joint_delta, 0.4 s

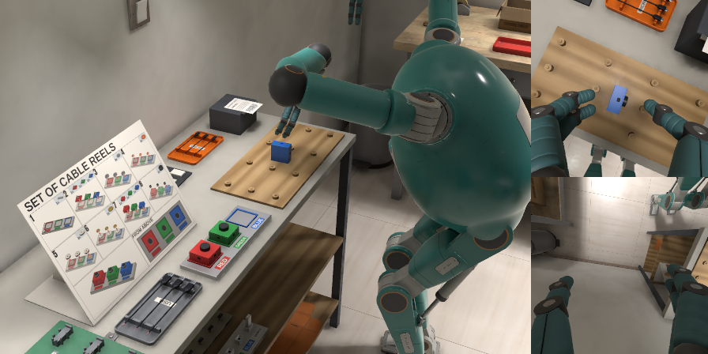R joints -61 99 115 97 110 -115 -75, 334 -508 275, 0 0 -100, 0 100 0, 126, tips 0 -75 146, 12 74 147, -12 74 147. L joints 129 53 -83 125 -97 88 20, 456 56 119, 39 6 -92, 16 -99 0, 65, tips 0 42 141, 12 -40 142, -12 -40 142. Torso joints 374. Base. Camera 58 1808 1058, 21 -82 -53, -97 -25 0

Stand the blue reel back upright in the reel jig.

R499500499500500502500500 L536425455469501561701499t500500500i500501500m500501500 B500500500
